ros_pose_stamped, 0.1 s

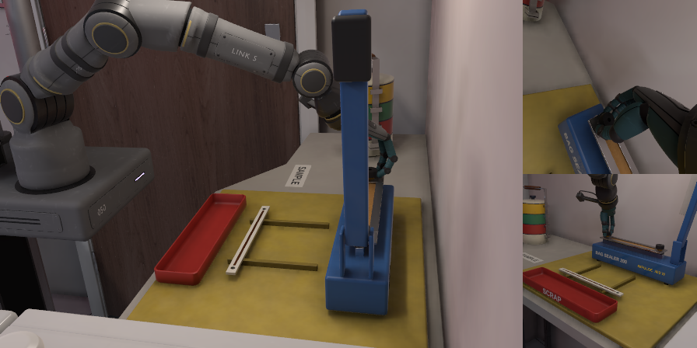R 654 76 112, -2 -1 -100, 91 42 -2, 22, tips 14 22 104, 18 58 105, 2 56 104. Base. Camera 716 -825 491, -26 89 -39, 97 25 -7
pose: {position: {x: 0.6541, y: 0.0764, z: 0.1120}, orientation: {x: -0.538, y: -0.843, z: 0.008, w: 0.004}}
gripper: {position: 0.0221}
thumb: {thumb_x: 0.0140, thumb_y: 0.0224, thumb_z: 0.1040}
index: {index_x: 0.0179, index_y: 0.0579, index_z: 0.1047}
middle: {middle_x: 0.0025, middle_y: 0.0562, middle_z: 0.1040}
base: {forward: 0.0000, left: 0.0000, turn_left: 0.000}

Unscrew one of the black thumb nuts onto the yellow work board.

pose: {position: {x: 0.6553, y: 0.0745, z: 0.1141}, orientation: {x: -0.770, y: -0.637, z: 0.004, w: 0.003}}
gripper: {position: 0.0270}
thumb: {thumb_x: 0.0145, thumb_y: 0.0189, thumb_z: 0.1035}
index: {index_x: 0.0180, index_y: 0.0629, index_z: 0.1047}
middle: {middle_x: 0.0030, middle_y: 0.0603, middle_z: 0.1040}
